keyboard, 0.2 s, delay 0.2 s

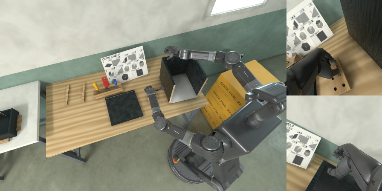R 189 940 963, -32 91 25, -29 -34 89, 46, tips 15 16 125, 21 78 125, 4 78 125, -12 78 122, -28 80 109. L 60 1211 744, 16 99 5, 30 0 -96, 6, tips 15 -31 125, 16 -61 126, 6 -43 74, -10 -40 66, -21 -39 60. Base. Camera 2033, -1 86 51, 100 2 0

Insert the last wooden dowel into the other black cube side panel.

L> x6 thumb 0 -7 0 index 0 5 0
